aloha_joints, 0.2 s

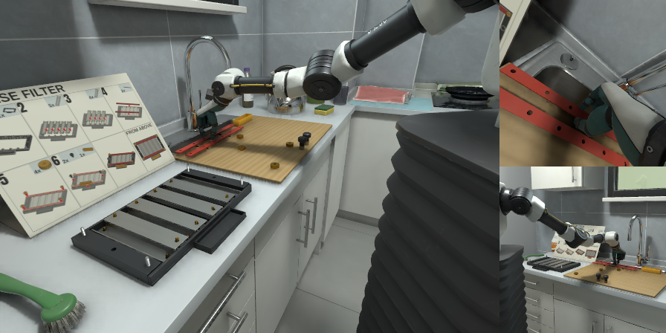R joints 34 45 45 32 -50 7, 486 -685 31, 0 0 -100, 82 -58 0, 7, tips 15 32 124, 15 63 125, 7 45 63, -10 43 56, -22 42 51. Torso joints 356. Base. Camera 442 295 359, -10 -90 -43, -99 12 -2
[0.592, 0.779, 0.787, 0.557, -0.881, 0.127, 0.07, 0.015, 0.032, 0.124, 0.015, 0.063, 0.125, 0.007, 0.045, 0.063, -0.010, 0.043, 0.056, -0.022, 0.042, 0.051, 0.356, 0.000, 0.000, 0.000]

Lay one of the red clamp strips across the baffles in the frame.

[0.542, 0.817, 0.926, 0.566, -0.966, 0.198, 0.00, 0.017, 0.052, 0.117, 0.018, 0.045, 0.118, 0.007, 0.045, 0.063, -0.010, 0.043, 0.056, -0.022, 0.042, 0.050, 0.356, 0.000, 0.000, 0.000]
